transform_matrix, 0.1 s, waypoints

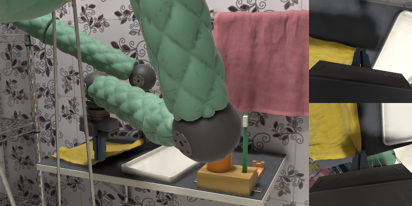R 465 164 40, 6 9 -99, 4 -100 -9, 4. L 681 170 40, 9 8 -99, 10 -99 -7, 4. Camera -339 -650 410, 78 59 -19, 60 -80 -3
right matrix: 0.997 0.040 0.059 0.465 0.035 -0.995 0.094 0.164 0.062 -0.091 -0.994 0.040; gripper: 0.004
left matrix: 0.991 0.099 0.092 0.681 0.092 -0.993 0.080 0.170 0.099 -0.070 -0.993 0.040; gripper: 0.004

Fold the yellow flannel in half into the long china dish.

right matrix: 0.997 0.039 0.060 0.467 0.033 -0.996 0.087 0.150 0.063 -0.085 -0.994 0.115; gripper: 0.000
left matrix: 0.983 0.109 0.147 0.682 0.105 -0.994 0.033 0.159 0.149 -0.017 -0.989 0.116; gripper: 0.000
